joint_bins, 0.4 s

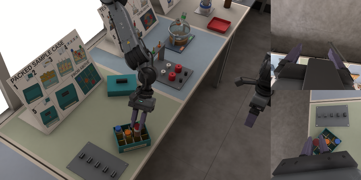R joints -3 64 -31 106 -21 -46 -85, 445 -430 146, 53 -18 -83, -33 -94 0, 24. L joints 20 -8 -34 93 11 -114 84, 463 -9 261, 0 -1 -100, 86 -51 1, 94. Torso joints 613. Base. Camera 1167 -409 1112, -69 -3 -73, -4 100 0

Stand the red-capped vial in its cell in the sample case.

131 125 127 126 126 127 126 42 128 128 128 128 128 128 128 255 128 128 128 128
